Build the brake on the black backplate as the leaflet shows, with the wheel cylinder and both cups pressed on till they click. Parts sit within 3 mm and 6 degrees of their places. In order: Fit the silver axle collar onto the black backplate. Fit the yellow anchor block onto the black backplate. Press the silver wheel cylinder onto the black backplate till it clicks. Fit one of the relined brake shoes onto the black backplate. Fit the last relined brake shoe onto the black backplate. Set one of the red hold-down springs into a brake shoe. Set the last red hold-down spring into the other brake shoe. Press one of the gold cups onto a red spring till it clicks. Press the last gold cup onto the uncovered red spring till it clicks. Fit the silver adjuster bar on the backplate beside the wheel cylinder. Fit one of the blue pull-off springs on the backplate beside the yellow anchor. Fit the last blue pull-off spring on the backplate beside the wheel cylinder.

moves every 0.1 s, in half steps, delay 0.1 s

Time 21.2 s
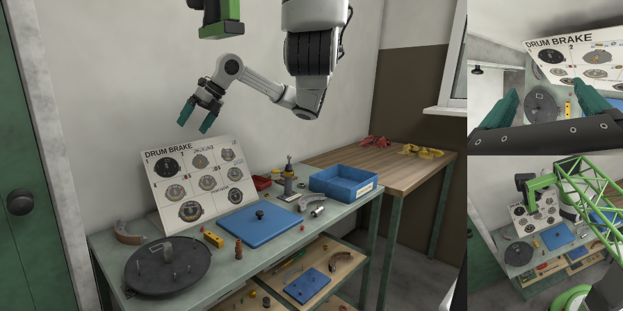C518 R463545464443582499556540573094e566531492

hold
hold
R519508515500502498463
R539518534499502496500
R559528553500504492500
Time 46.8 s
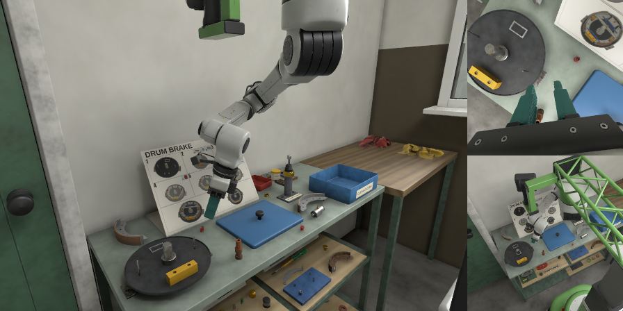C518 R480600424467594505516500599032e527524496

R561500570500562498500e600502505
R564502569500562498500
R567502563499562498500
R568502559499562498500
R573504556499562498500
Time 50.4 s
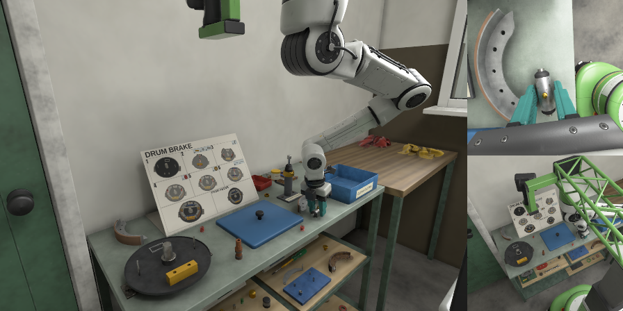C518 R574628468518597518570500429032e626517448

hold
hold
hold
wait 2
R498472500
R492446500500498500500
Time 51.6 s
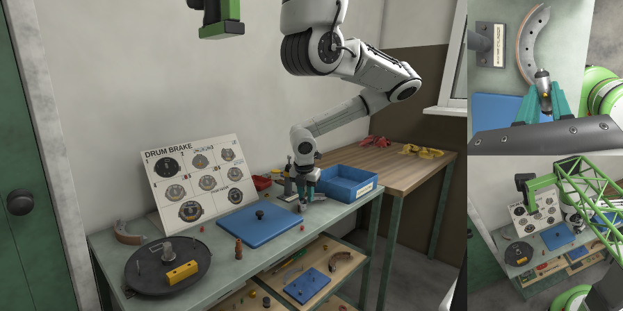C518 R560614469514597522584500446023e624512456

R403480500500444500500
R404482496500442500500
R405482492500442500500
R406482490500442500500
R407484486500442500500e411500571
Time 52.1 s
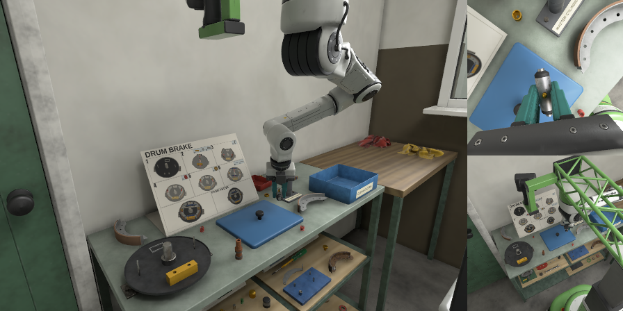C518 R535609468501597526600500495023e606514477

R410486483500442500500e406496566
R410484481500442502500e407494556
R411486477500442502500e404494549
R411488475500442500500e399492546
R412488471500442500500e396490539
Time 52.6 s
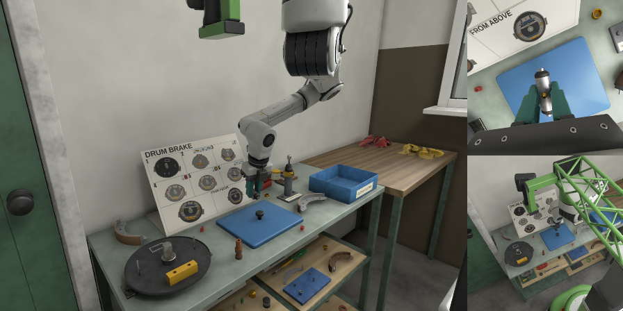C518 R511606463488597523588500547023e582514494

R413488467500442502500e396484533
R416490464500442502500e395482526
R417490462500440500500e394482520
R419492460500440500500e396482512
R420494456500442500500e395478508
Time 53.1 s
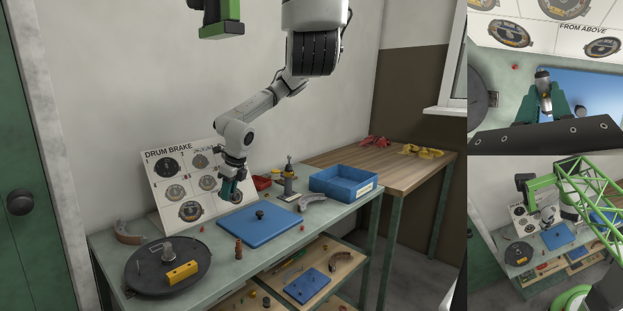C518 R489603454478597513551500586023e553510502

R421494452500442502500e393476499
R424494449500442500500
R427496446500442500500
R427496444500442500500
R428498442498442501500e398472472
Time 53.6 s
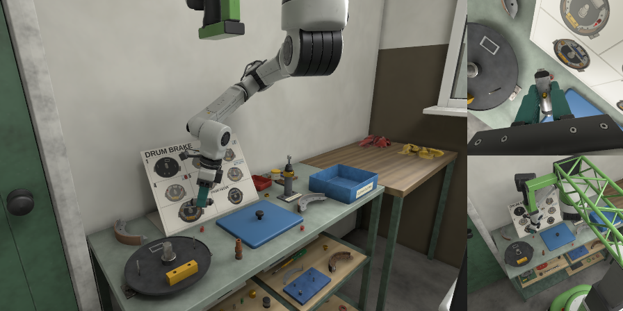C518 R468603441474597500500499600023e525505501

R430498440498442501500
R432500439500442500500
R434502433500444500500
R432504430500450502500
R435512429500458502500
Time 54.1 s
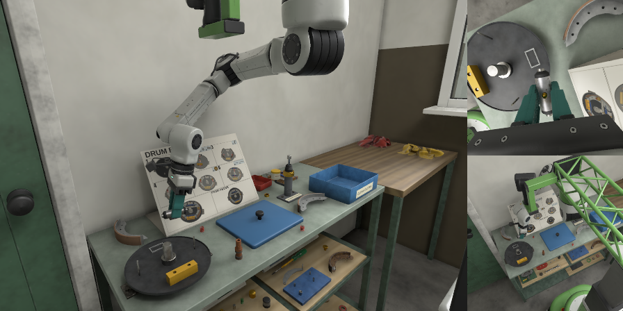C518 R450603424478597487450500587023e498499492

R448536442500474500500
R466560461
R486564482
R497552495e492538484
R500528500e496516493
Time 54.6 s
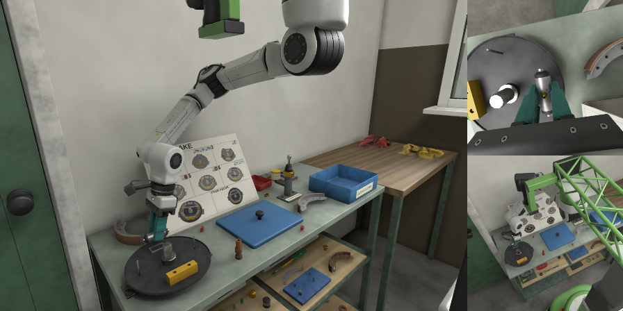C518 R440615413480597484437500578023e485508480

hold
hold
R502500500
hold
hold
R500502500
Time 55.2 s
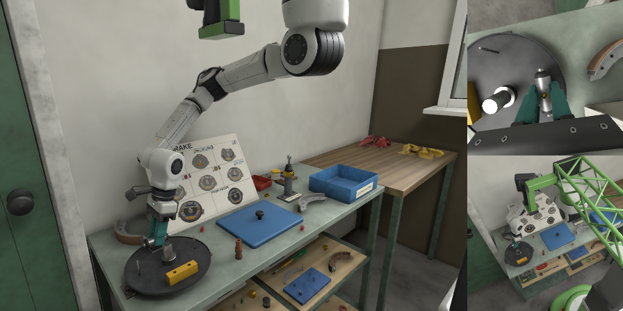C518 R440618413480597484437500578023e484510479

R500506500
R500510500
R500510500
R500510500
R502510500
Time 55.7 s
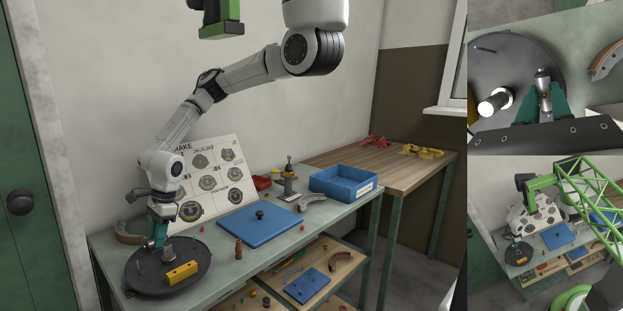C518 R440620413480597484437500578023e484511479

R500498500
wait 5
R502500500
R502508500
R502516500
R500520500
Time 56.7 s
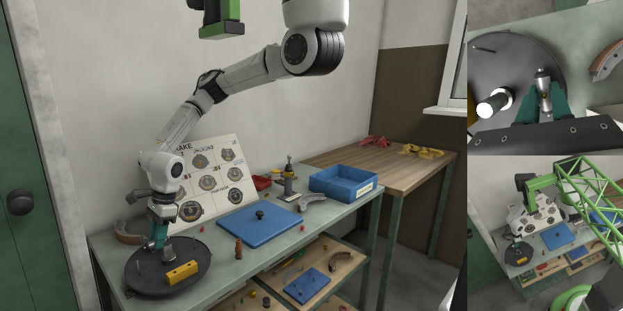C518 R440620413480597484437500578023e484512479

R500524500
R501524502
R501522502
R501508502
R501496502
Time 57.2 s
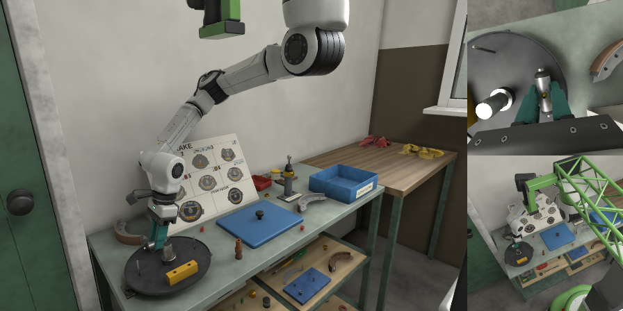C518 R440621413479596483437500578023e484513479

R502494500
hold
hold
R500498500500500500500
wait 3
R502500500500500500510
R502500500500500500506
hold
hold
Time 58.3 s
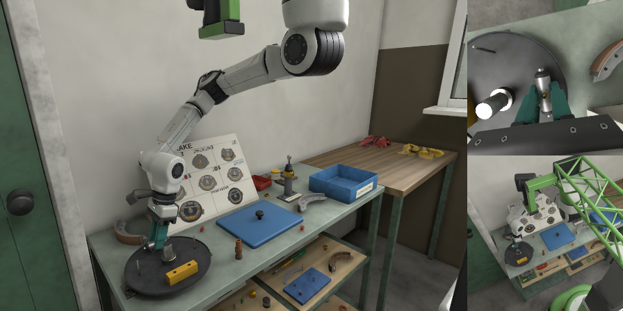C518 R440621413479596483437500578023e485513479

R500488500
R500462500500500498500
R495438503500502498500
R486424509500512500500
R476430515500526502525
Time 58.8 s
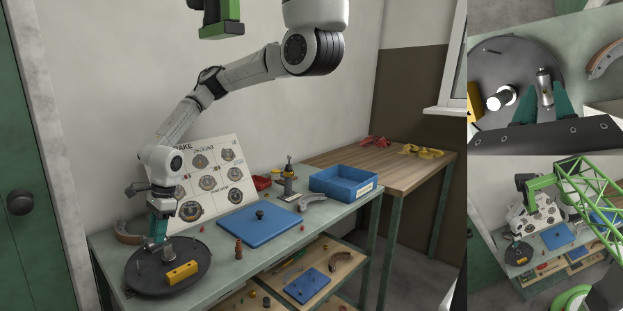C518 R440614413480597483438500578029e485508480

R464456522499544506500
R455484526496556507500
R452498528496562507500
R454502530499562506500e497524493
R453504532500562508500e493526488
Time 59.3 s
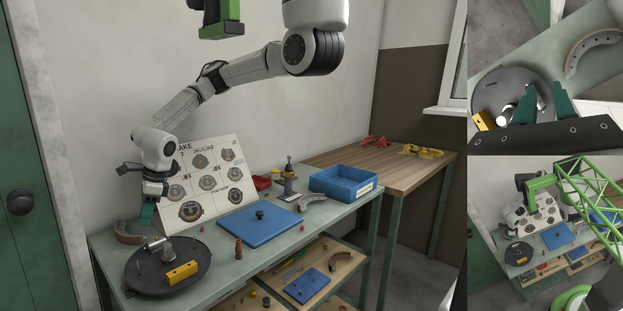C518 R430604419470595492473500596034e487506483

R454506530500562508500e491530486
R456512531500562508500e488534481
R456516531503562507500
R455518533504562507500
R460520530504560507500
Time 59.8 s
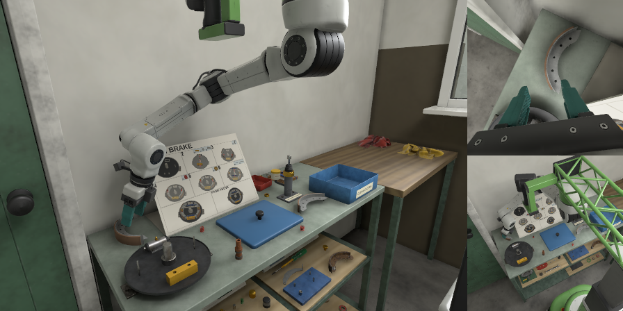C518 R418606428465593511530500595054e484513479

R464522529504554507500
R470526524503542505500
R475532517501526502500
R483530512502512500500
R490516506
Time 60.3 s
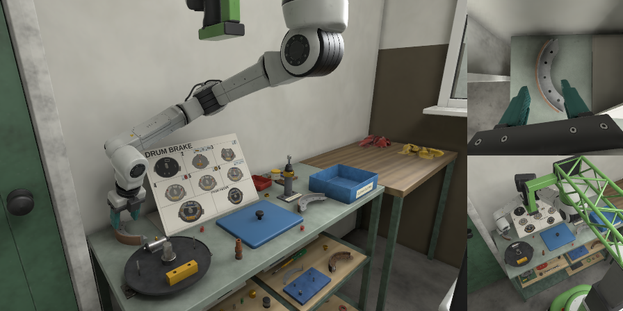C518 R409613434469591527567500575054e480522470

hold
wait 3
R500498500
R499498498
hold
hold
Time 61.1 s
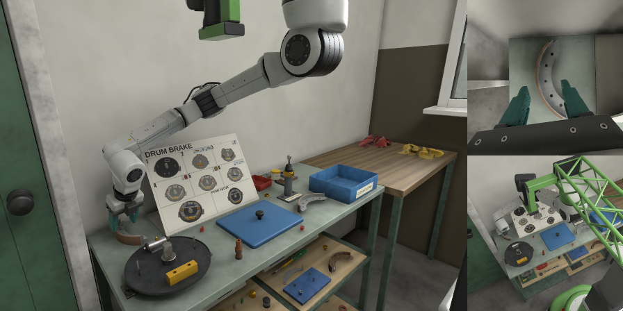C518 R407615435469591528568500574054e479523469

hold
R489510510
R479522520
R479534518
R487542509
R497540503
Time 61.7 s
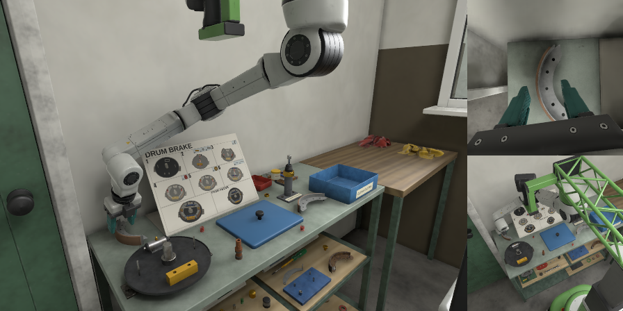C518 R404619438470591528568499574054e478526467

R500532502500500502460
R500518498500500502460
R500506498500500500460
R500500500
R500500500500500500460
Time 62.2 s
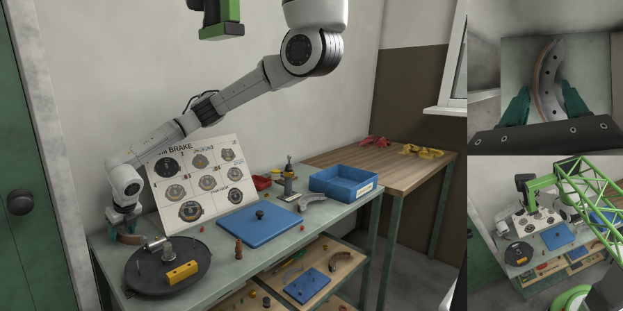C518 R404627438469591528568500574050e478530464

R500500500500500500460
hold
hold
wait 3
R501476496
R504450493
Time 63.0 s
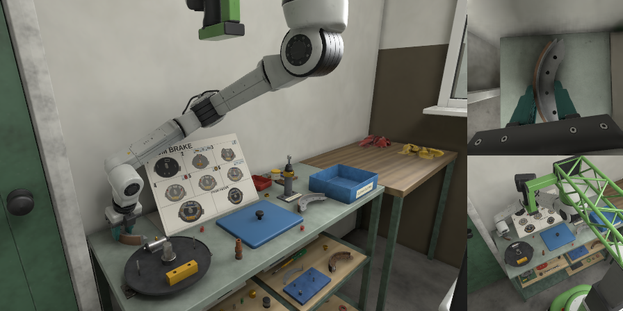C518 R404627438469591528568500574032e478530464

R509426478
R518418459500502500500e490454514
R526416442500504500500e483454504
R534422428500506500500
R546448412500508500500
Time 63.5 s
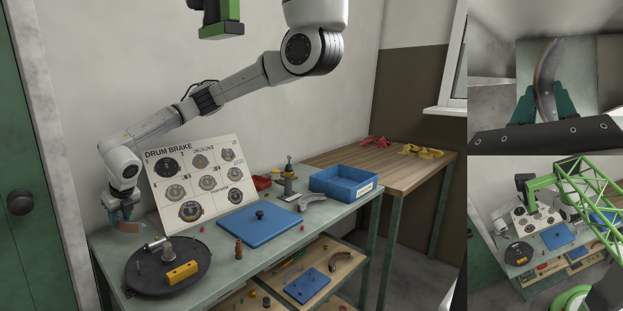C518 R407609430469591529569500573032e477520468

R554474404500510500500
R559492399500510500500
R561496399500508500500
R566498403500508498500
R567500407500508498500
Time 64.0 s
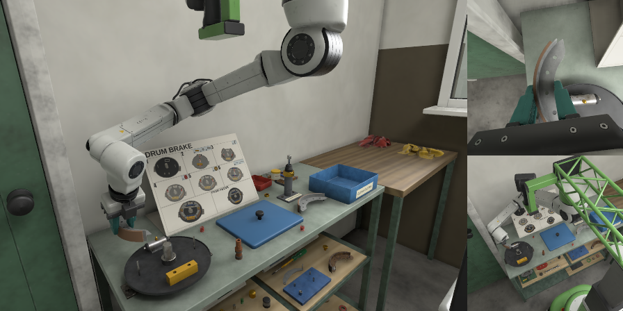C518 R421602406471591531574500567032e471521459

R560510420500506500500
R550522438500504500500
R532534462500504500500
R515536481
R506524493500500500500
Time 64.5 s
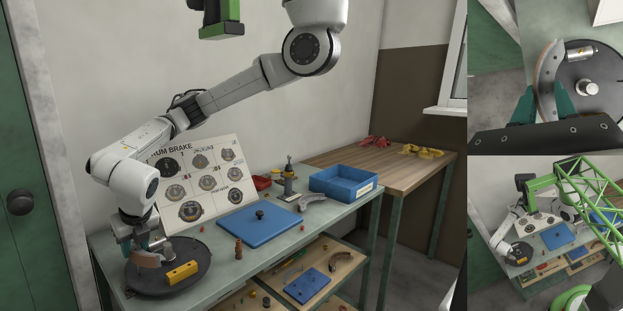C518 R435607387474591533578500563032e467529446

hold
hold
hold
R500500500
R500502498
R500506498
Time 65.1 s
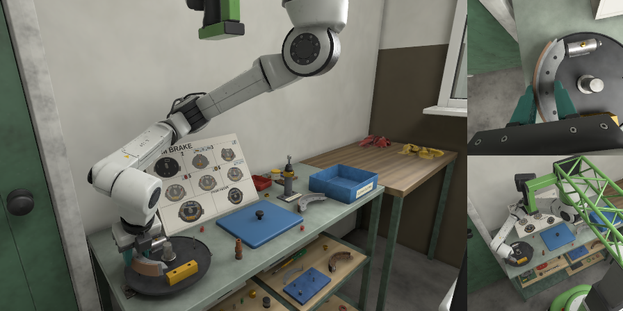C518 R435610387474591532578500563032e467531445

R500508498
R500510500
R500510500
R500510498
R500510498
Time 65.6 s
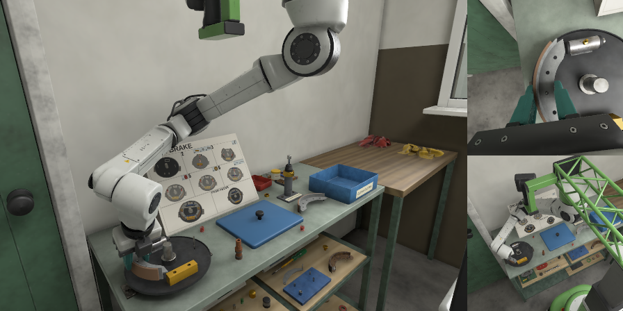C518 R435613386474591532578500563032e468532444

R500510500
R500510500
R500508498
R500508498
R500510500
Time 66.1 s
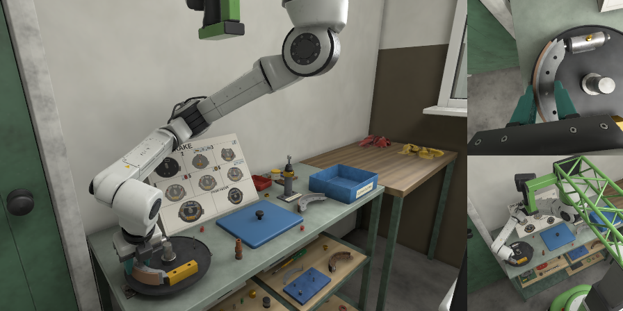C518 R435616386474591533578500563032e468533443

R500510500
R500510500
R502508500
R502508500
hold
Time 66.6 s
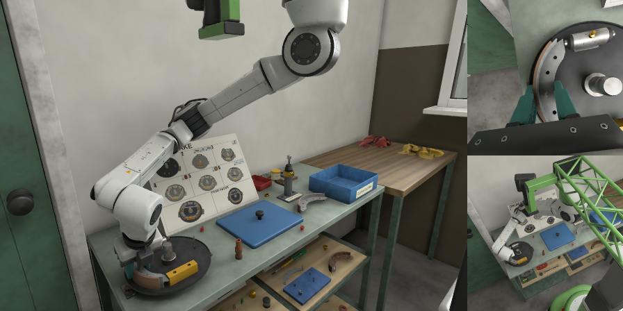C518 R435619386474591533578500563032e469535442

hold
R500498500500500500500
hold
hold
hold
R500500500500500500510
R500500500500500500507
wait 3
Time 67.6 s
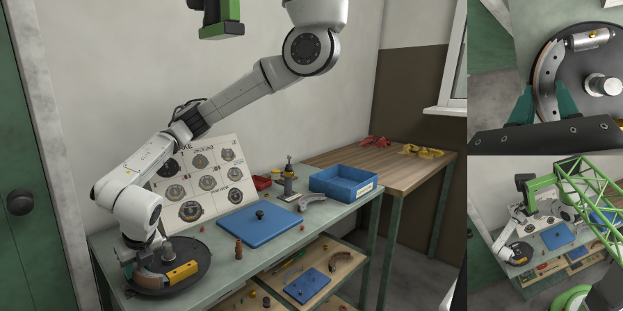C518 R435619386474591533578500563040e469535442

hold
R500496500
R500476498
R502452500
R511428515
R525420535498504500515
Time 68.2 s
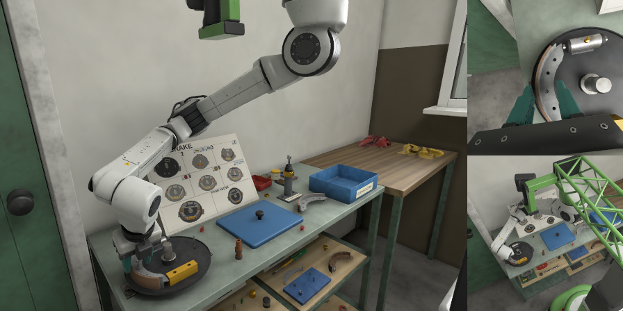C518 R435612387474591533578500563039e468533443

R546440564497518497500
R568470588495530495500
R579488601493536494500
R585494600491536496500
R588496599491538496500
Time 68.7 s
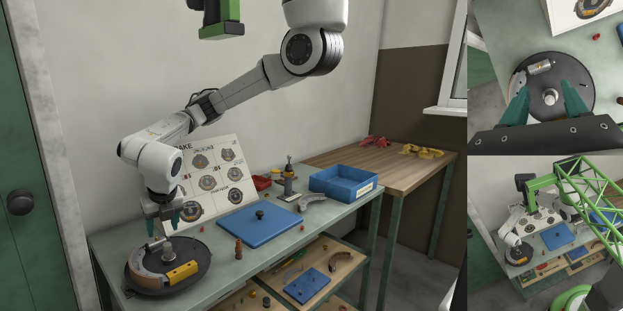C518 R450601406483593533589500545054e477528463

R588498595491538494500
R591498594491538496500
R594500590493538496500e619490580
R595502586492538498500e627482571
R595504584490538498500e639478564
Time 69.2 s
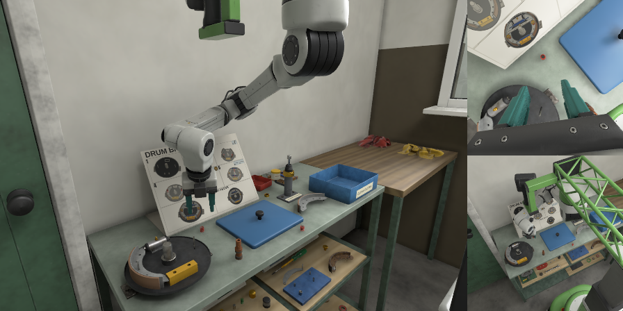C518 R474601431496596528599500513054e506528487

R598504583490538498500e652474554
R600506579490538500500e657466539
R601506575490538500500
R602508573490538500500
R603510570491536502500
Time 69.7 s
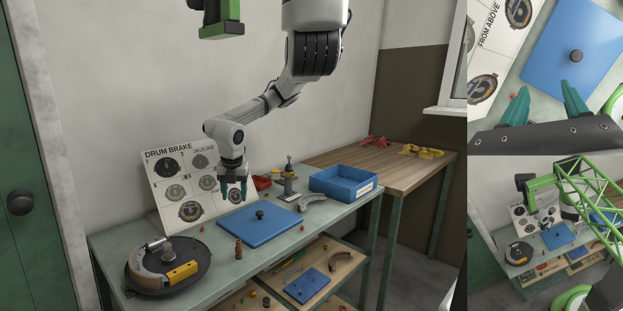C518 R500603452504598518598500478054e546520500

R605512568491536504500
R608512565491536504500e652440464
R608514563491538504500e641438453
R607516558493538504500e626444444
R609516559493536504500
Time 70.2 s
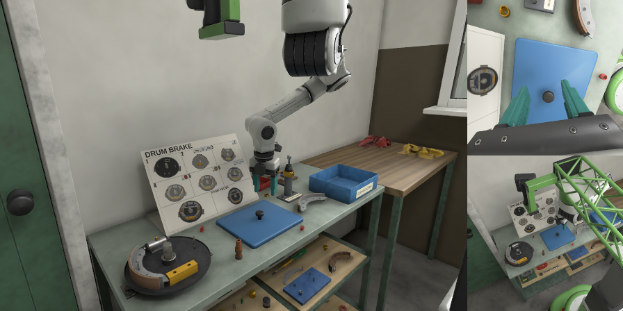C518 R528606469505599509585500447054e587506493

R610518555493536504500e616470417
R611520551492536506500e612490401
R604522545494528507500e596508397
R595522541497520503500e573514410
R571528529e548530429
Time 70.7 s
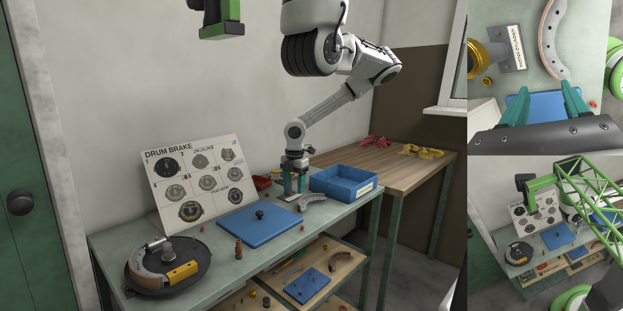C518 R557611483502600501566500425054e616500470

R547532519500504500500e527530455
R522522509
hold
hold
R512510509
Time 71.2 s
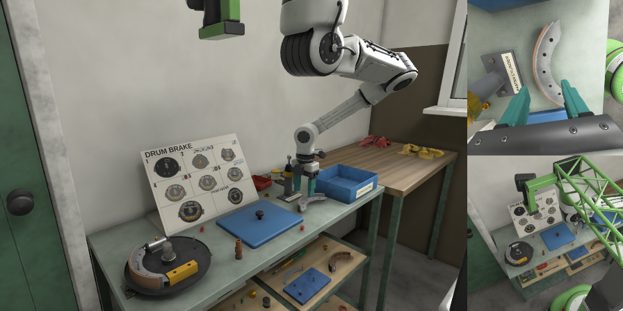C518 R565617486502600501563500423054e623505460

R524522518e506522483
R523536516e506544473
R512542509e501546480
R505540505
R501532502500500500460
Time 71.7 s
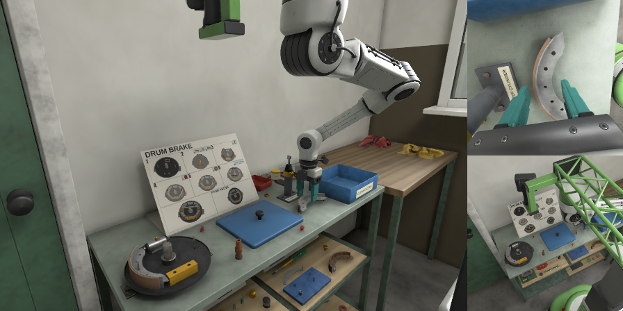C518 R570624489502600501563500422054e624512456

R500518500500500500460
R500508500500500500460
R500502500502500500460
R500500498502500500460
R500498498500500500466
